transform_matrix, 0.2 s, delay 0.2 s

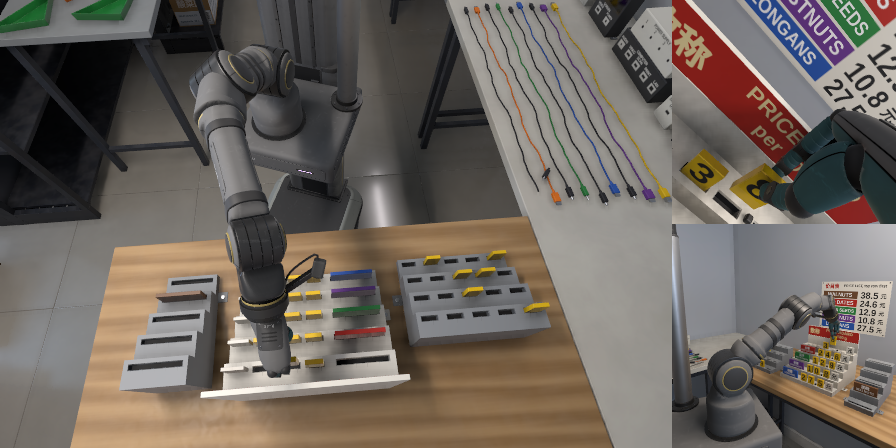R 646 262 1034, 9 4 -100, 93 35 10, 0, tips 13 29 104, 14 45 106, 6 37 53. Base. Camera 683 362 1625, -43 -14 -89, -29 96 -1
matrix: -0.352 0.931 0.090 0.646 0.936 0.351 0.037 0.262 0.003 0.097 -0.995 1.034; gripper: 0.000; thumb: 0.013 0.029 0.104; index: 0.014 0.045 0.106; middle: 0.006 0.037 0.053
base: 0.000 0.000 0.000

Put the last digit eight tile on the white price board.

matrix: -0.346 0.934 0.090 0.647 0.938 0.344 0.036 0.261 0.003 0.097 -0.995 1.018; thumb: 0.014 0.038 0.102; index: 0.016 0.037 0.103
